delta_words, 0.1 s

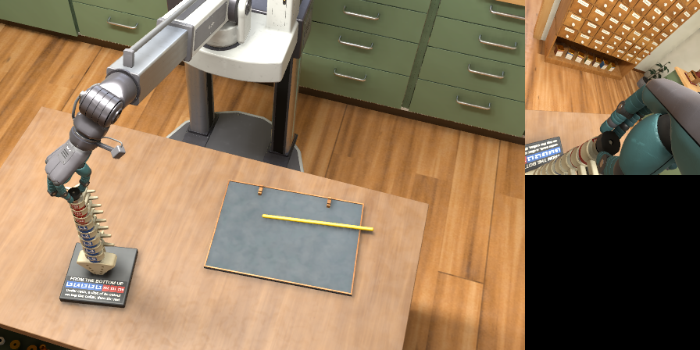R -387 1241 866, -1 100 0, -80 -1 -60, 19, tips 12 29 121, 24 61 122, 7 64 123, -8 28 68, -17 30 59. Base. Camera 1615, 2 80 60, 100 -3 0

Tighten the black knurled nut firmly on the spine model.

R right 0 cw 9 close 15t506525490i498488497m499486494r500500497l500501499 B500500500
